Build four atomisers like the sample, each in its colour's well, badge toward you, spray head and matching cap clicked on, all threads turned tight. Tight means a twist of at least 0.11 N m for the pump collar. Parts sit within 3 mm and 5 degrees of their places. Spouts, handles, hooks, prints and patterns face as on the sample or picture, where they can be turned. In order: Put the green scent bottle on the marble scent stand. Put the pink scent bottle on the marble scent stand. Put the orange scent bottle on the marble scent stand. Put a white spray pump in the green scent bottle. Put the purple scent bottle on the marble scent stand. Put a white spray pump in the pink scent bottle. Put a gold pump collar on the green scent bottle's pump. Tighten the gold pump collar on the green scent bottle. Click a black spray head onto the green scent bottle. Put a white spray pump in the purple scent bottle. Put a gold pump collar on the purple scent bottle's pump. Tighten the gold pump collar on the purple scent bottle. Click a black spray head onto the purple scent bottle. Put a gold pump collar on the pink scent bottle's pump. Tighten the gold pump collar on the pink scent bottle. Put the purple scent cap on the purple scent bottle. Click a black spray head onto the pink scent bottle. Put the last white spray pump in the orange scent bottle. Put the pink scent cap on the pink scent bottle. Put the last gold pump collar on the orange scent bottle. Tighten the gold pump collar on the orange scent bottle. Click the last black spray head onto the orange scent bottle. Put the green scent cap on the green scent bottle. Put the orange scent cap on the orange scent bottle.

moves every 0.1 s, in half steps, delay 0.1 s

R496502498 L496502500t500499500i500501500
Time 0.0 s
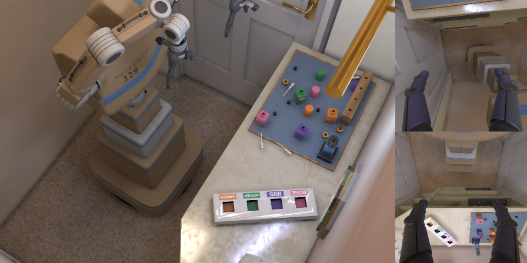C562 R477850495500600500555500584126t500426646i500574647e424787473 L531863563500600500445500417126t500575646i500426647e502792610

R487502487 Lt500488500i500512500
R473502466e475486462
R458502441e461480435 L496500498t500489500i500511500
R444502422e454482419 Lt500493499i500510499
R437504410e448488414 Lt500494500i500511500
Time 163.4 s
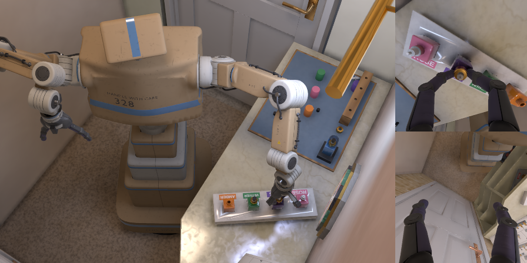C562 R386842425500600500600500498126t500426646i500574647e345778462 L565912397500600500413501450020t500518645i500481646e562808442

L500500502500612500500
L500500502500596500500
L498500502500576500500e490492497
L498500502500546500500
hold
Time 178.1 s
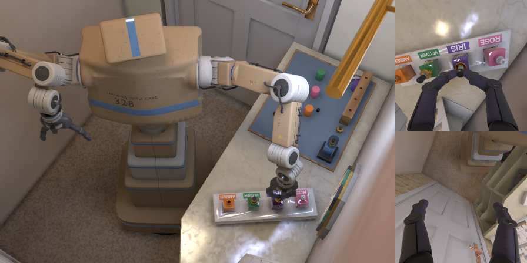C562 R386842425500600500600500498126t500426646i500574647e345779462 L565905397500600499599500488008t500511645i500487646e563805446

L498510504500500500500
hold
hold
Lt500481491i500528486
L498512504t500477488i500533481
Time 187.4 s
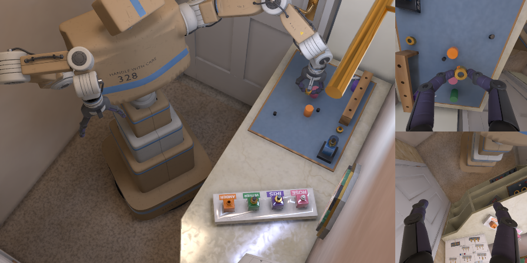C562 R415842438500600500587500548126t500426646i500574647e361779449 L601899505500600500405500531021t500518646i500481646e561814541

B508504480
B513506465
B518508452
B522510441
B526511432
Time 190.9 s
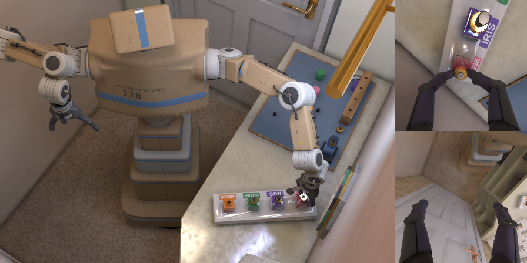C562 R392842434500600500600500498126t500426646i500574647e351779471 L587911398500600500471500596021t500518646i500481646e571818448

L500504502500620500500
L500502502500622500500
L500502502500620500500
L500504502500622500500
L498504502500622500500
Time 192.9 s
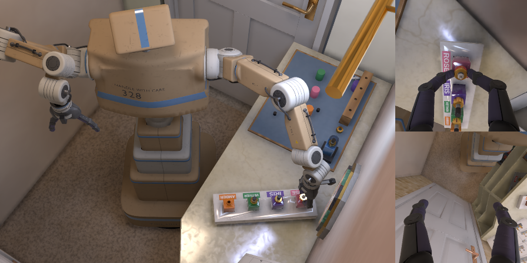C562 R392842434500600500600500498126t500426646i500574647e351779471 L587911398500600500517500401021t500518646i500481646e564811445

L498502502500430500500t500503500i500497500
L500502502500404498500t500504500i500496500
L500502504500388498500
L498500504498384500500
L498500502498382500500t500502500
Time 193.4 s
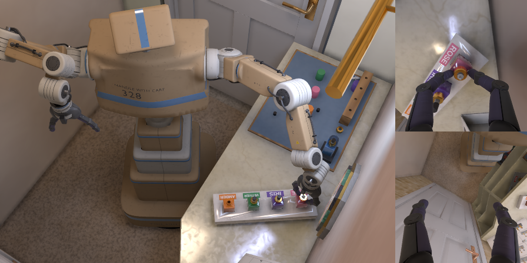C562 R392842434500600500600500498126t500426646i500574647e351779471 L587911398500600500576500435029t500522646i500477646e566813446

L498500502500378500500
L498502504500382500500
L500502502500380500500t500501500
L498500502500380500500
L498500504500380500500e510526499
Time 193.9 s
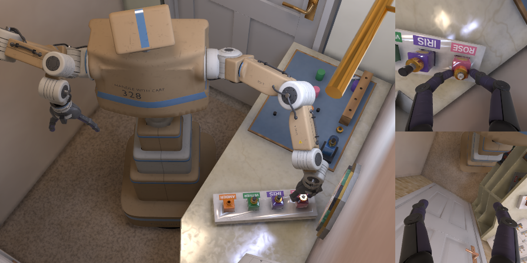C562 R392842434500600500600500498126t500426646i500574647e351779471 L587911398500600500593500538032t500524646i500476646e570818448

L496500504500382500500
L498502504500382500500
L498500502500380500500e498504496
L498500502500380500500e496496498
L496500500498382500500e496496496
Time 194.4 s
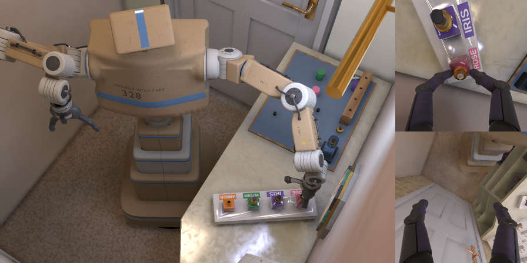C562 R392842434500600500600500498126t500426646i500574647e351778471 L587911398500600500508500600032t500525646i500476646e573823448

L498502502500394500500
L498500502500416500500
L498500502500452500500
hold
hold
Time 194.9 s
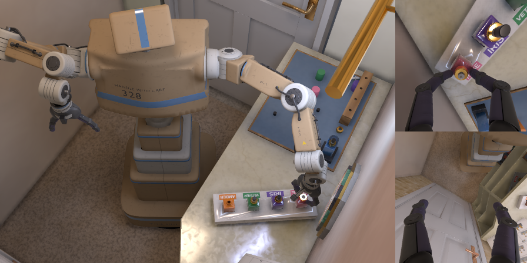C562 R392842434500600500600500498126t500426646i500574647e351779471 L587911398500600500432500574032t500525646i500476646e573823448

hold
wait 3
L496500502
hold
hold
hold
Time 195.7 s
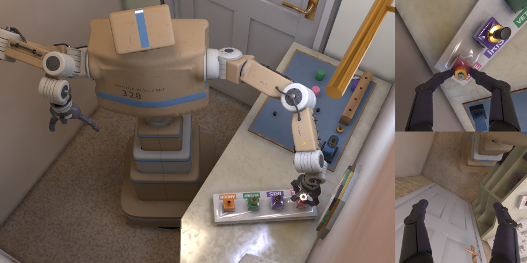C562 R392842434500600500600500498126t500426646i500574647e351779471 L587911398500600500432500573032t500525646i500476646e573823448

L500502502498502500500t500496500i500504500
L500502502498504498500
L498500504500504498500
Lt500496500i500504500
Lt500496500i500504500
L498500502500506500500t500496500i500499500
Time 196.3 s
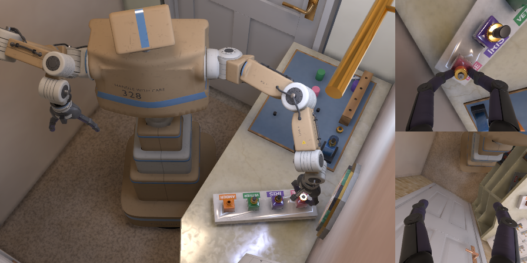C562 R392842434500600500600500498126t500426646i500574647e351779471 L587911398501600500433500575025t500521646i500479646e573823448

L498500502500534500500t500497499i500505498
L498502502500568500500t500491496i500515494
L498502502500596500500t500485494i500525490
L498500502500612500500t500484493i500525489
L498500502500620500500i500524490
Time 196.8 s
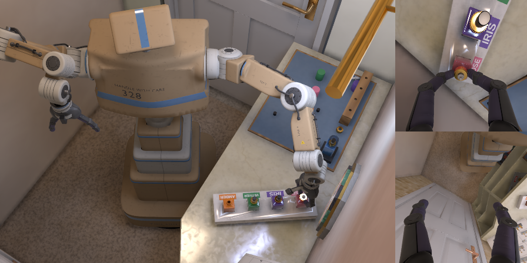C562 R392842434500600500600500498126t500426646i500574647e351779471 L587911398501600500471500596021t500518645i500481646e572821448

L498500502500620500500t500484493
L498500502500620500500
L498500502500622500500
L498500500500622500500
L498500502500620500500
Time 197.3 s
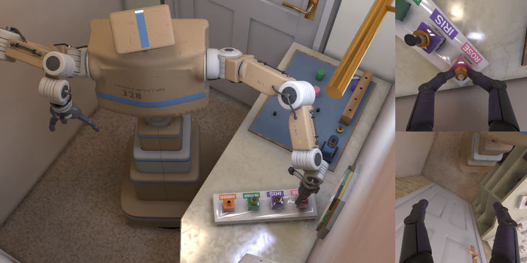C562 R392842434500600500600500498126t500426646i500574647e351779471 L587911398500600500573500569020t500518645i500482646e570817447

L498500502500620500500
L498500502500622500500
L498500502500620500500
L498500502500618500500
L498500502500620498500e492494497
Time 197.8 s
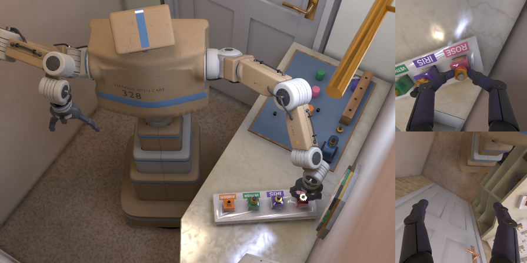C562 R392842434500600500600500498126t500426646i500574647e351779471 L587912398500600500594500466020t500518645i500482646e566812445

L498500504498616500500
L498500502500604500500e498500498
L498500502500584500500
L498500502500550500500e502502500
L498500502
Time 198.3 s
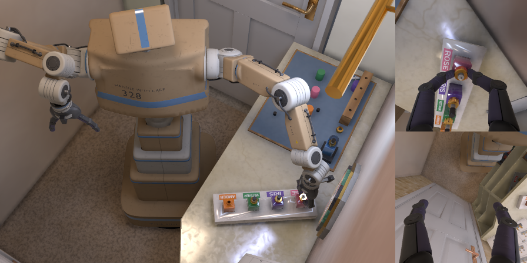C562 R392842434500600500600500498126t500426646i500574647e351779471 L587912398500600500525500403020t500518645i500482646e564811445

hold
hold
L498500502500498500500t500488495i500518493
L498500502500490500500t500496498i500506498
L498500502500462500500t500501500i500499500
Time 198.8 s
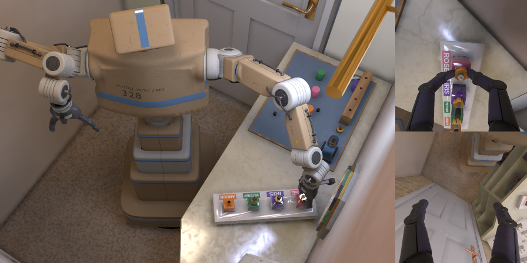C562 R392842434500600500600500498126t500426646i500574647e351778471 L587912398500600500517500402020t500518645i500482646e565812445

L498500502498430500500t500503500i500497500
L498500502498402500500t500503500i500497500
L498500502500388500500
L500502502500380500500
L500502502500380500500t500502500i500499500
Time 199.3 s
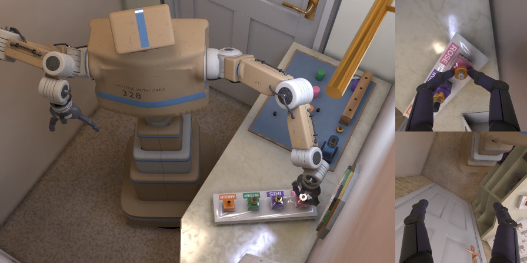C562 R392842434500600500600500498126t500426646i500574647e351778471 L587912398500600499575500434027t500522645i500478646e568814447

L498500504500380500500i500498500
L498500504500380500500t500502501
L498500502500378500500i500498501
L498502502500380500500
L498500502500382500500
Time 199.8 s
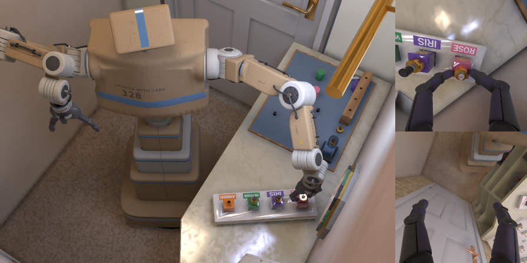C562 R392842434500600500600500498126t500426646i500574647e351778471 L587912398501600500593500538032t500524646i500476646e571819448

L498500504500378502500
L498500502500378500500
L498502502500380500500e498506496
L498502502498382500500
L498500502498382500500e498498498
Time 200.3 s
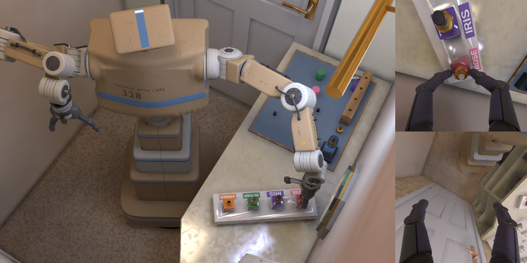C562 R392842434500600500600500498126t500426646i500574647e351778471 L587912398500600500508500600033t500525646i500475647e573822448

L498500504500396500500
L498500502500416500500
L498500502500450500500
hold
hold
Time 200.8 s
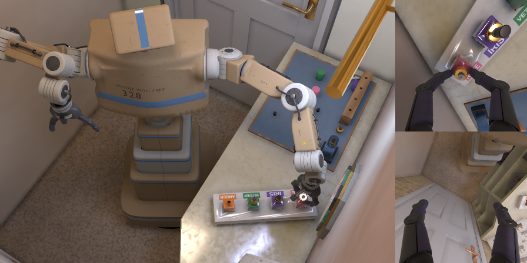C562 R392842434500600500600500498126t500426646i500574647e351779471 L587912398500600500432500574033t500525646i500475647e573823448

hold
L498502502498502500500t500494500i500506500
L498502502498504500500
L498500504500504500500i500506500
Lt500499500i500506500
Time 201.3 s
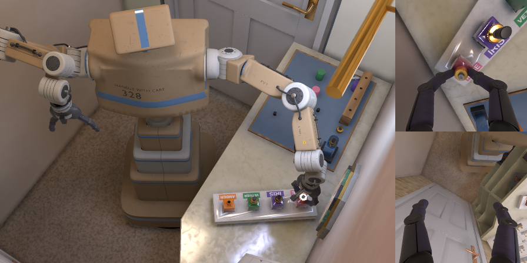C562 R392842434500600500600500498126t500426646i500574647e351779471 L587912398500600499433501574025t500520646i500479647e574823449

Lt500496498i500506498
L500500502500506500500t500489496i500515494
L498500502500536500500t500482493i500524489
R498502504 L498500502500568500500t500481492i500525488
L498500502500596500500i500525489
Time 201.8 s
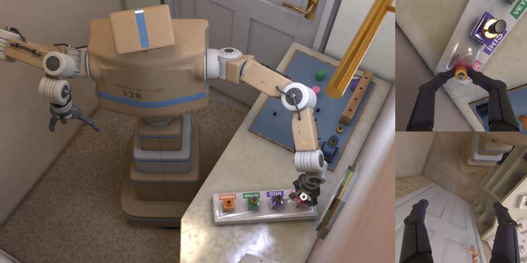C562 R392842434500600500600500498126t500426646i500574647e351779471 L587912398500600500448500585021t500519646i500482646e573823448

L498500502500610498500
L498500502500620498500t500484494i500523490
L498500502500620500500t500483493i500525489
L498500502500618500500
L498500502500618500500
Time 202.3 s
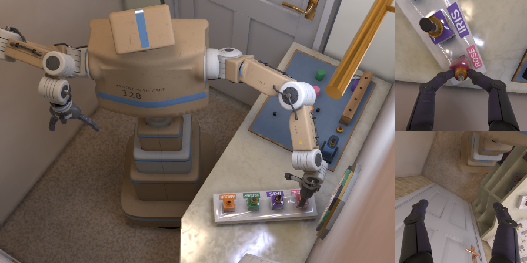C562 R392842434500600500600500498126t500426646i500574647e351778471 L587912398500600500546500589020t500518646i500482646e571819448

L498500502500620500500
L498502502500618500500
L498500502500620500500
L498500502500622500500
L498502502500618500500
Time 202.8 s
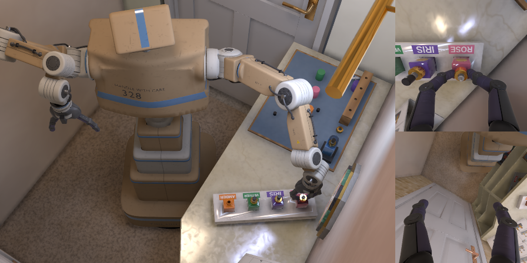C562 R392842434500600500600500498126t500426646i500574647e351778471 L587912398500600500600500498020t500518646i500482646e567814446

L498500502500618498500
L498500502500620498500e492494497
L498502502500618500500
L498502502500602500500e500500500
L498500502500584500500
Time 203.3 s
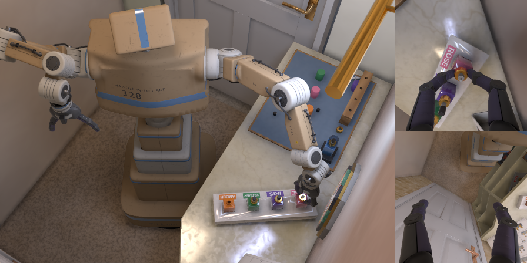C562 R392842434500600500600500498126t500426646i500574647e351779471 L587912398500600500545500411020t500518646i500482646e564811445

L498502502500548500500
L498502502500520500500t500488496i500518493
Lt500492498i500512496
Lt500490497i500514495
Lt500492497i500512496
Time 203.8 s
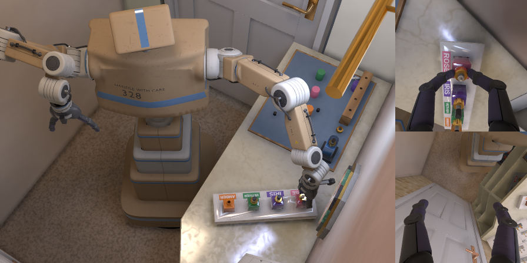C562 R392842434500600500600500498126t500426646i500574647e351778471 L587912398500600500516500401021t500519646i500481646e564811445

L498500502500496500500t500497499i500504499
L498500502500488500500t500501500i500499500
L498502502498464500500t500503500i500497500
L498502502498436500500t500505500i500496500
L498500502500410500500
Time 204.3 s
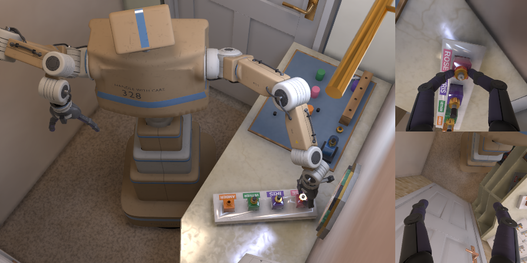C562 R392842434500600500600500498126t500426646i500574647e351778471 L587912398500600499534499406026t500521646i500479647e565811445

L500500502500394500500i500497500
L500500502500390500500e517520507
L498500502500388500500
L498502504500388500500
L498502502500386500500
